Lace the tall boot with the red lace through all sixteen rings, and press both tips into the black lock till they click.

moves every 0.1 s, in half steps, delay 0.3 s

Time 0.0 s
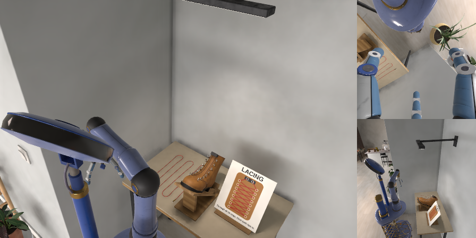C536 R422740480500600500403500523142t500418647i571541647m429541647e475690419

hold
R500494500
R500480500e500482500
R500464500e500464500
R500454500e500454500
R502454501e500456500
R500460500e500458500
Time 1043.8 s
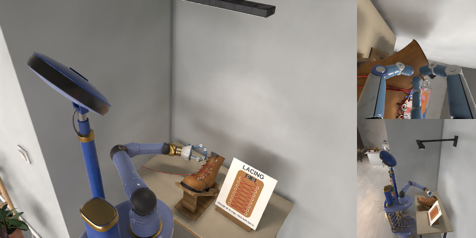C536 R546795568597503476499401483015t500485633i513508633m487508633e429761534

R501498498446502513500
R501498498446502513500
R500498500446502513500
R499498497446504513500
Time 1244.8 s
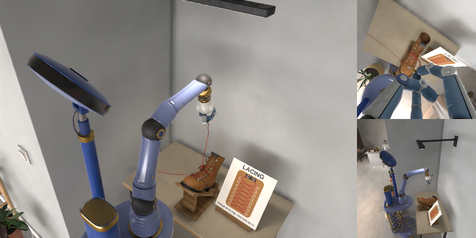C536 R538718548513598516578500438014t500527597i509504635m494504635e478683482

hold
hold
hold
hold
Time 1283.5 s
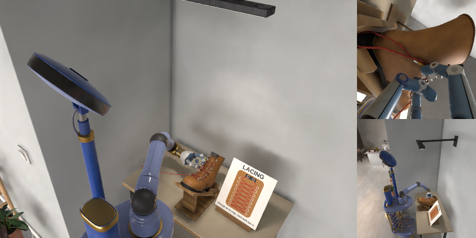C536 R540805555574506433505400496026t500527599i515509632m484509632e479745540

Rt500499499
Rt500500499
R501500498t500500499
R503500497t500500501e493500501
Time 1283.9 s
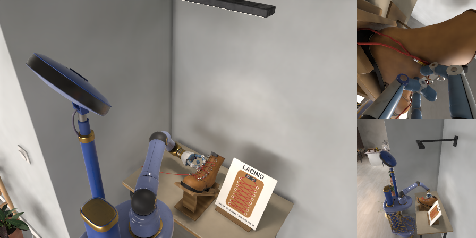C536 R541805554574507433506400496025t500527598i514509632m484509632e479745540

R503500497e488502503
R503500497e488502503
R504500495t500501502e493500501
R500500500t500501501e502502501
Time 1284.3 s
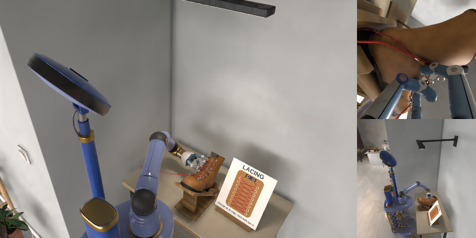C536 R541805554574507433506400496025t500527598i514509632m484509632e478745541

R500500500t500500498
Rt500499499
Rt500499499
Rt500499499
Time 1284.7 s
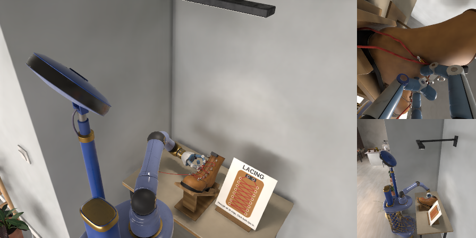C536 R541805554574507433506400496026t500528599i514509632m484509632e477745541

Rt500500499
hold
Rt500501501
Rt500501502
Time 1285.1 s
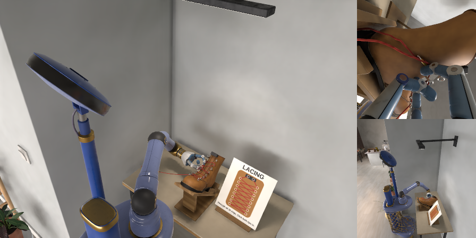C536 R541805554574507433506400496025t500527598i514509632m484509632e477745541

hold
R499500497
R498500495501500498500t500499499
R495500491
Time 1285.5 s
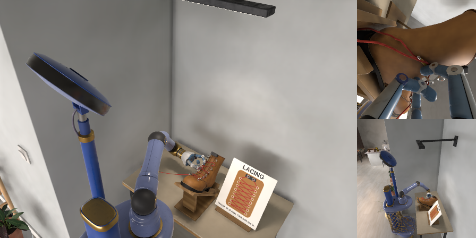C536 R541805554574507433506400496025t500527599i514509632m484509632e477745541

R495498491
R495498491t500500499
R495500491
R497500492
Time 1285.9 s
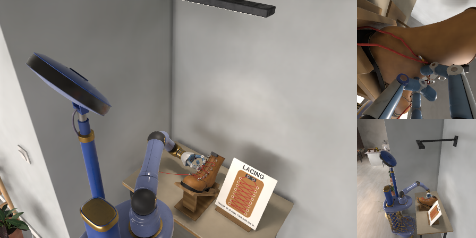C536 R540805553574507433505400496025t500527598i515509632m484509632e476744541

Rt500500501
hold
R501500498t500501502
hold
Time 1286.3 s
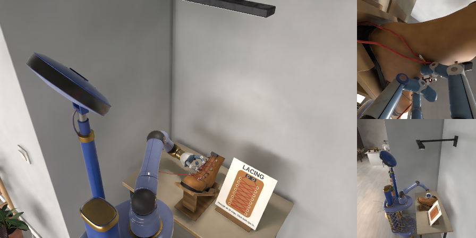C536 R539805552574507433505400496025t500527598i515509632m484509632e476743540

R497500501t500500498
R498498505t500499499
R503498512
R509500513t500499499
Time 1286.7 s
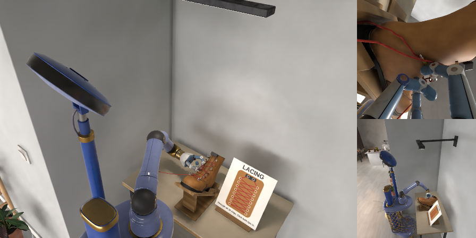C536 R539805552574507433505400496026t500528599i515509632m484509632e476743540

R510500507t500500499
R507500499t500501500
hold
R503500499t500501502
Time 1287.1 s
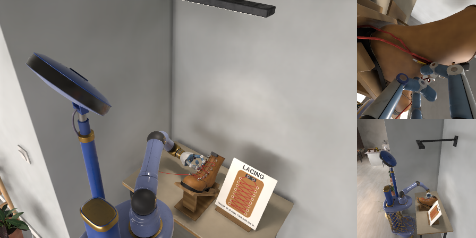C536 R540805554574507433505400496025t500527598i515509632m484509632e476745541

Rt500500502
hold
Rt500499499
Rt500499499
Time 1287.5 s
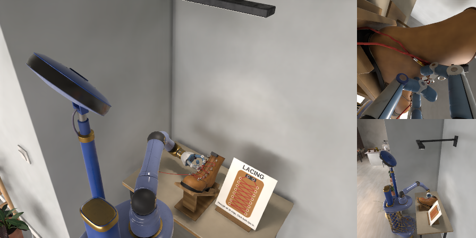C536 R540805554574507433505400496026t500528599i514509632m484509632e476745541

Rt500499499
R503500497t500500499
R504500495
R504500495
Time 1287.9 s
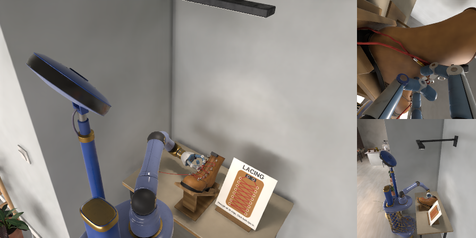C536 R541805554574507433505400496025t500527599i514509632m484509632e476745541

R500500500t500500501
hold
Rt500501502
hold
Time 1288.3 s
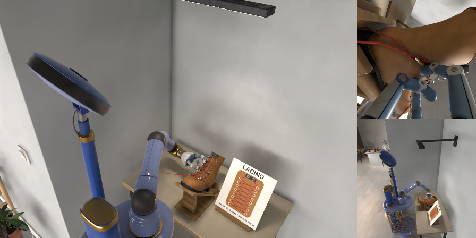C536 R541805554574507433505400496025t500527598i514509632m484509632e476745541

Rt500500498
Rt500499499
Rt500499499
Rt500499499
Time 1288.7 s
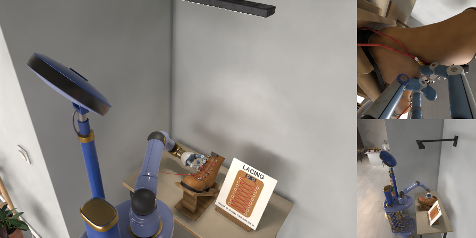C536 R541805554574507433505400496025t500527598i514509632m484509632e476745541

R495498506t500500499
R487498518t500501500
R482498529t500501501
R483498534t500501501
R489498526t500500502
R495498511500500500500
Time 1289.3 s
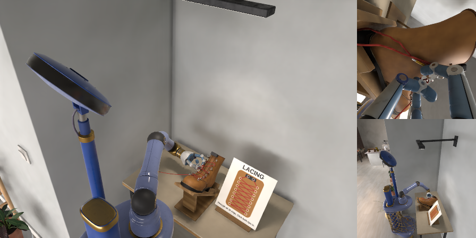C536 R538805557574507433505400495026t500527598i515509632m484509632e475747541

Rt500499499
Rt500499499
hold
R500500500t500500499
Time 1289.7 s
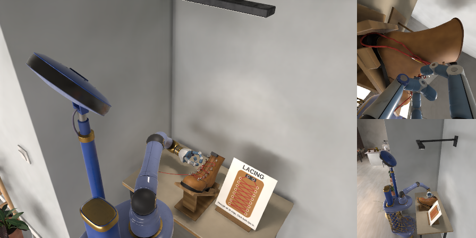C536 R537805561573507432506400495026t500527600i515509632m484509632e475750542

hold
hold
Rt500500501
hold
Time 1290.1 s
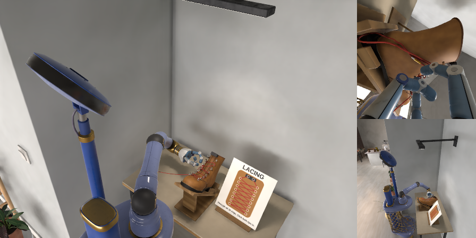C536 R537805561573507433505400495025t500527598i515509632m484509632e475750542

Rt500501502
hold
Rt500500498
Rt500499499
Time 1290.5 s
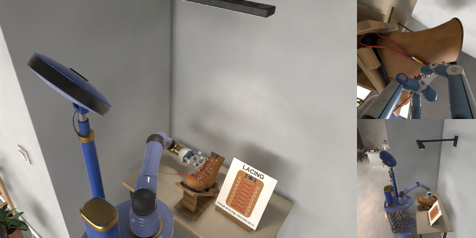C536 R537805561573507433505400495025t500527599i515509632m484509632e475750542

Rt500499499
Rt500499499
Rt500500499
R507500499t500501500
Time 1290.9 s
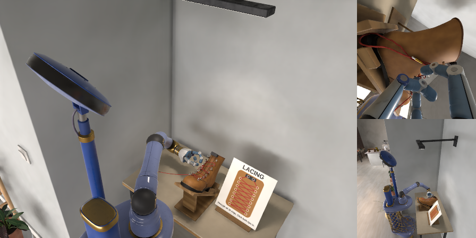C536 R537805561573507433505400495025t500527598i515509632m484509632e475750542

R520500500500498500500t500501501
R529502498t500501502
R528502495500498500500t500500502
R524502491
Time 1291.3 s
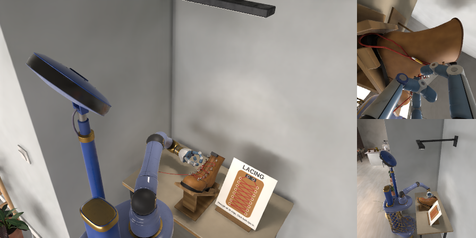C536 R538805561574507433505400495026t500527598i515509632m484509632e475750542

R518500490t500499499
R510500492
hold
Rt500500499
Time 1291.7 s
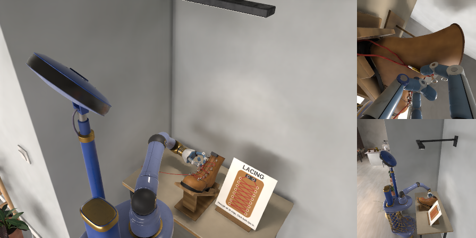C536 R544805559574507433505400496026t500527599i515509632m484509632e478749541

hold
hold
Rt500500501i497498501m503498501
hold
Rt500501502i497498501m503498501
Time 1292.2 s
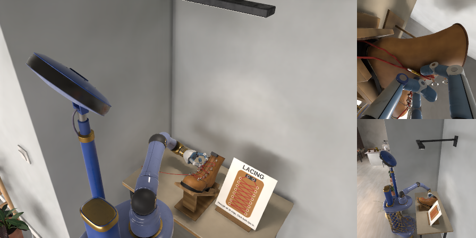C536 R544805559574507434505400495025t500527598i515509632m484509632e478749541

Ri497498501m504498500
Rt500500498i497497500m504498499
Rt500499499i497497501m505497499
Ri497497500m505497498
Rt500499499i496497499m505497498
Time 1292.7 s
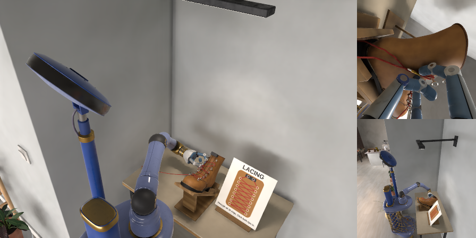C536 R544805559574507434505400495020t500528600i511507634m488507633e478749541

Rt500500499i496498498m505497497
Rt500501500m506498497
hold
Rt500501502
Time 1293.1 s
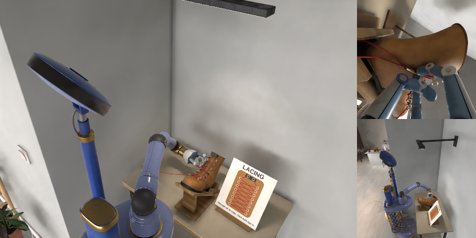C536 R544805559574507434505400495014t500527598i509504634m492504632e478749541

Rt500500502
hold
R499500502t500499499
R496498505
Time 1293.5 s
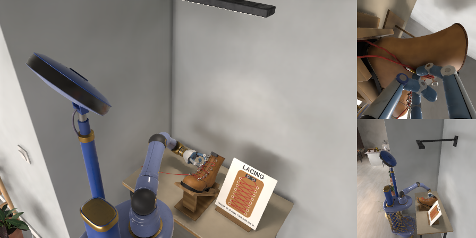C536 R544805559574507434505400495014t500528599i509503634m493503632e478749541

R492494507
R490490507
R494492504
hold
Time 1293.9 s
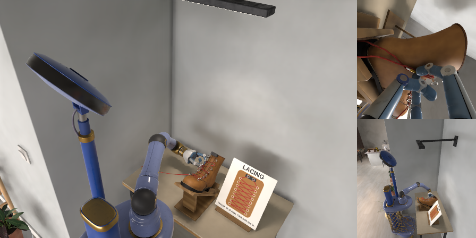C536 R544805559574507434505400495013t500527598i509503634m493503632e477749541

R500500500
hold
hold
R498492499509496509500
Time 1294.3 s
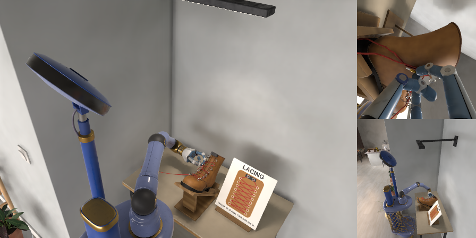C536 R543804560574507434505400495013t500527598i509503634m493503632e477749541

R495484498519490517500
R489478495525488522500
R489476495526488525500
R491476496528488526500
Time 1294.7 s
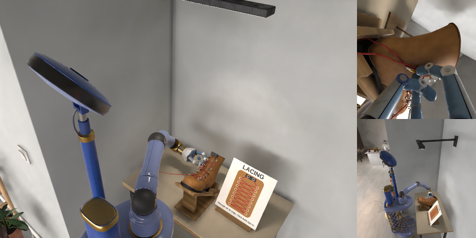C536 R542803560576515437511401490013t500527598i509503634m493503632e476742540

R491478496528488526500e513410451
R491476496528488526500
R492476494528490526500
R492478494526490525500
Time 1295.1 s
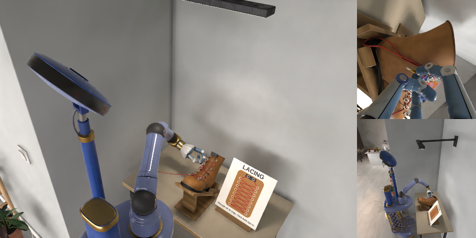C536 R540798560576543452533410471013t500527598i509503634m493503632e477721531

R494478495526488525500
R494478495528488526500
R496478494528490526500
R500478491529492524500
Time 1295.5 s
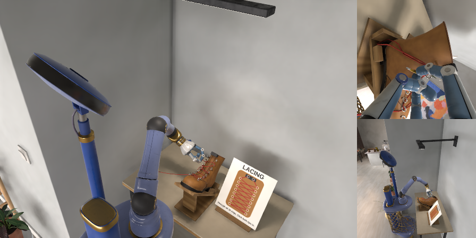C536 R538794559570564470551425458013t500527598i509503634m493503632e479705518

R501480492531494523500
R502482490531496523500
R504482491531496523500
R507482490531496523500
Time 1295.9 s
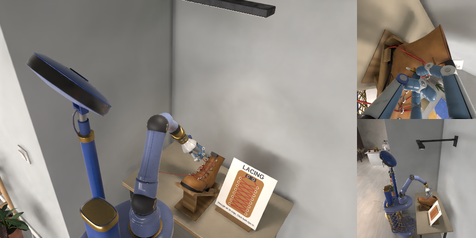C536 R537791558561578487563442448013t500527598i509503634m493503632e481694504

R507482490531496523500
R505482489531496523500
R505482489531496523500
R508484488533496524500
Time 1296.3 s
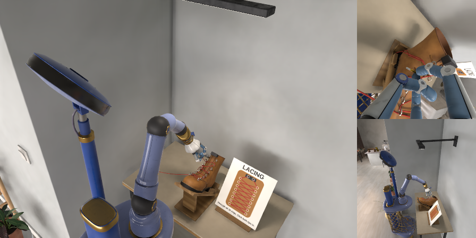C536 R538787557546588511573469439013t500527598i509503634m493503632e482687490

R510486487533496519500
R512490488532496508500
R512492488532498497500
R515496485530498487500
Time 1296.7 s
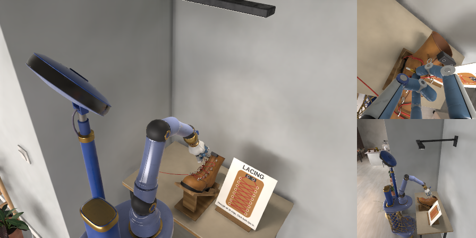C536 R539784555534589530577492437013t500527598i509503634m493503632e482683479

R518500484529498480500
R517502488530500476500
R518502490530500476500
R526502492528500477500e505504522
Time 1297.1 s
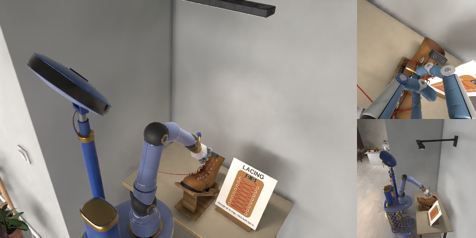C536 R543783553540577549578499438013t500527598i509503634m493503632e480682473

R530504496527500479500
R524506504522506479500
R520508505517514477500
R515508505509522475500
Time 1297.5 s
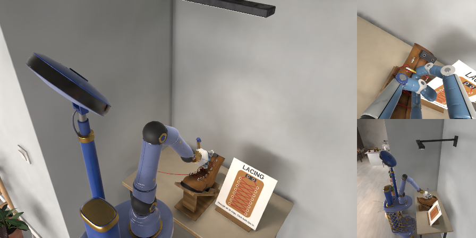C536 R549783552552556565578500437013t500527598i509503634m493503632e481682477

R511508505504526476500
R508510506500522480500
R506510507499514488500
R505506504501506494500
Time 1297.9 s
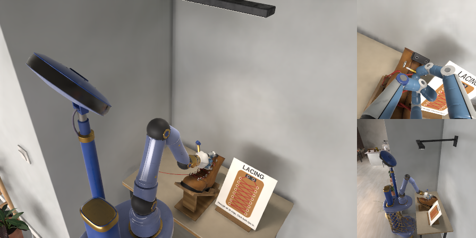C536 R552784553567543560569493428013t500527598i509503634m493503632e482686488

hold
hold
R499500502
hold
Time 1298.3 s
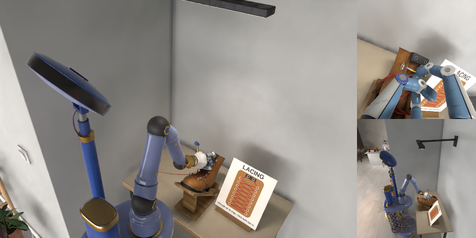C536 R553785553573539556564489424013t500527598i509503634m493503632e482688493

hold
R500500500504496491500
R499502502509494484500
R498502505508494488500
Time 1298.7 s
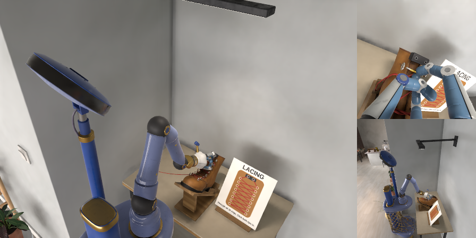C536 R553785554573539556564489424013t500527598i509503634m493503632e482688493

hold
R497500503
R496502505
R497502507
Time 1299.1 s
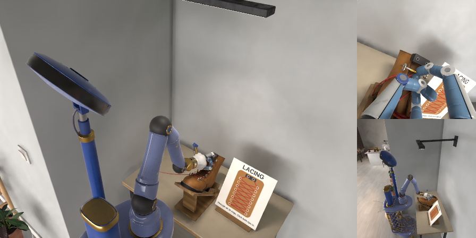C536 R553786555574531560565488425013t500527598i509503634m493503632e484691497

R497502507
R496500505
R496498505
R496500505t500500498
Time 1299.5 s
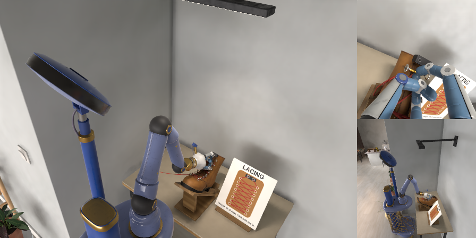C536 R552786556574531560565488425013t500527598i509503634m494503632e484691498

hold
R498502505505494502500t500500499
R497504507512486508500m503498498
R496504509515482511500t500500501m503497497
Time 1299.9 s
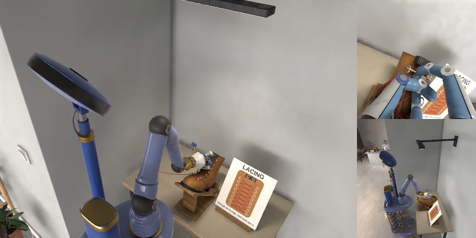C536 R551786556574531560566488426013t500527597i509503634m494504632e483691498

R496506514515480511500t500500502m502497498
R495506515515482511500
R495506515512484508500
R497504516508490506500
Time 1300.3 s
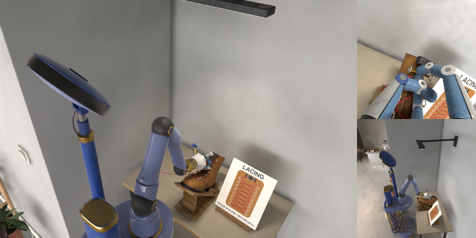C536 R550786557564529571575499433015t500527598i510502634m497509632e488691497

hold
hold
hold
R504504511496506498500
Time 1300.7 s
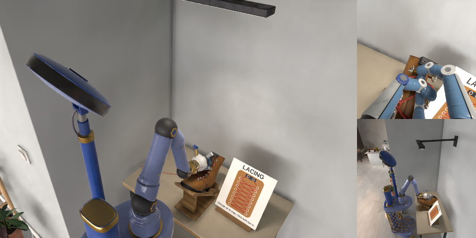C536 R549786557560529575578504437017t500527599i510502634m498512631e490691495

R506502507487514499500
R506502507483518499500
R505500504483520499500
R504500502483520499500
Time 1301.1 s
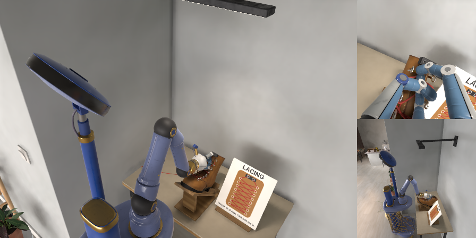C536 R550786557563532570574500433015t500527599i510501634m498510632e487690495

R500500500485518500500t500501501
Rm502497498
R500500500497504501500t500500499
hold
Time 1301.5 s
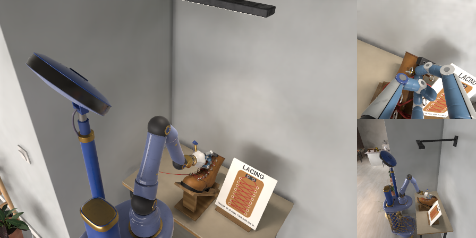C536 R550786557572540557565491424013t500527599i509500633m495506633e481689495

hold
Ri496501499
hold
hold
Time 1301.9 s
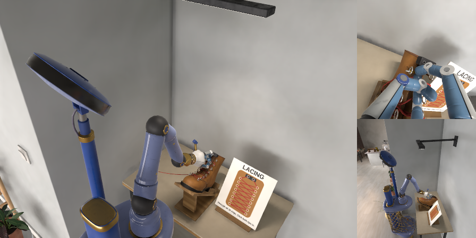C536 R550786557573541555564490423013t500527598i509500633m494506633e481688495

R502498501503500508500
R503496503508500517500
R501498503509500519500
R499500502509498519500
